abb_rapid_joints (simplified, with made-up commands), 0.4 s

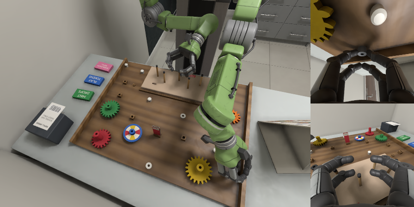R joints -73 -23 24 102 -28 -121 -149, 381 -10 107, 87 -32 -38, -35 -94 0, 34, tips 18 -25 131, 18 25 130, -18 25 131, -18 -25 131. L joints -4 33 13 48 116 100 131, 680 294 42, 22 53 -82, -92 38 0, 16, tips 18 15 146, 18 -16 146, -18 -7 143, -18 6 143. Torso joints 707. Base. Camera 838 122 596, -48 -26 -84, -35 93 -9
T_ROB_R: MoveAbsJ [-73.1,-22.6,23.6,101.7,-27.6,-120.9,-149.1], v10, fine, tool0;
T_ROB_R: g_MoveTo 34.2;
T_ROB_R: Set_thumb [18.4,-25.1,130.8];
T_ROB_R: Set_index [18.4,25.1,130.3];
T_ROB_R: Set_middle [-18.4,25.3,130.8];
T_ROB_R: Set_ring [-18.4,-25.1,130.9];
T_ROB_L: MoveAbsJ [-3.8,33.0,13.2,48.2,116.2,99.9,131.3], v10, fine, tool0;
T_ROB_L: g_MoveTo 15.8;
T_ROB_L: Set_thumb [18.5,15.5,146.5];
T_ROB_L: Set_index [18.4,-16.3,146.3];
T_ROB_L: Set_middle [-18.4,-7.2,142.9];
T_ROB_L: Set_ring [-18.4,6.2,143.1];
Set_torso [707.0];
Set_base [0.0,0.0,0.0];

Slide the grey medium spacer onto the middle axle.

T_ROB_R: MoveAbsJ [-53.8,-23.7,36.4,109.5,9.3,-132.7,-163.6], v200, fine, tool0;
T_ROB_R: g_MoveTo 34.0;
T_ROB_R: Set_thumb [18.4,-25.0,130.8];
T_ROB_R: Set_index [18.4,25.2,130.3];
T_ROB_R: Set_middle [-18.4,25.4,130.7];
T_ROB_R: Set_ring [-18.4,-24.6,130.8];
T_ROB_L: MoveAbsJ [-4.2,30.9,16.0,50.7,114.5,103.8,128.2], v40, fine, tool0;
T_ROB_L: g_MoveTo 0.9;
T_ROB_L: Set_thumb [18.4,7.3,143.4];
T_ROB_L: Set_index [18.4,-2.4,141.2];
T_ROB_L: Set_middle [-18.4,-4.9,142.1];
T_ROB_L: Set_ring [-18.4,3.5,142.1];
Set_base [-0.1,0.1,0.0];
